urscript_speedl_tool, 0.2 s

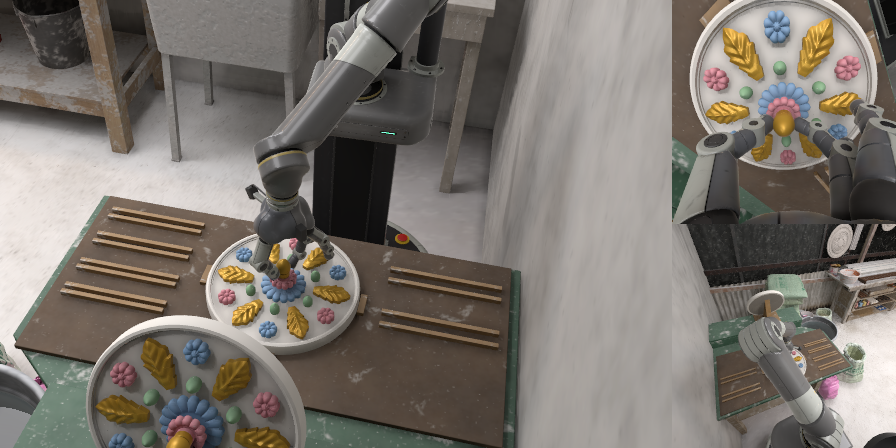R -58 1093 978, 0 100 0, 76 0 65, 24, tips 0 -25 176, 30 95 176, 0 22 178, -30 95 176. Camera 1959, 3 70 71, 100 -4 0

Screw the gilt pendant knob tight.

speedl(in_tool([0.000, 0.000, 0.000, 0.00, 0.00, -0.07]), a=5)
rq_move(219)
set_thumb([0.000, -0.035, 0.012])
set_index([0.000, 0.000, 0.000])
set_middle([0.000, 0.055, 0.019])
set_ring([0.000, 0.000, 0.000])
